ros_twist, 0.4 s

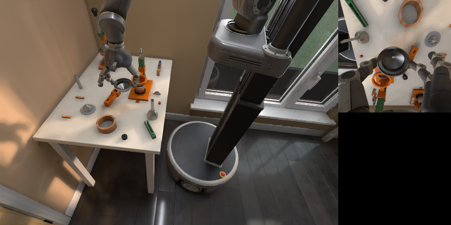R 514 244 936, 3 -1 -100, 96 27 2, 82, tips 0 -57 176, 30 96 176, 0 48 178, -30 96 176. Base. Camera 113 766 1426, 18 -65 -74, -93 -35 8

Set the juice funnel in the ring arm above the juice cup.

twist: {linear: {x: -0.023, y: -0.218, z: 0.047}, angular: {x: -0.02, y: 0.00, z: 0.01}}
gripper: {position: 0.067}
thumb: {thumb_x: 0.000, thumb_y: 0.000, thumb_z: 0.000}
index: {index_x: 0.000, index_y: 0.000, index_z: 0.000}
middle: {middle_x: 0.000, middle_y: 0.000, middle_z: 0.000}
ring: {ring_x: 0.000, ring_y: 0.000, ring_z: 0.000}
cmd_vel: {linear: {x: 0.000, y: 0.000}, angular: {z: 0.000}}
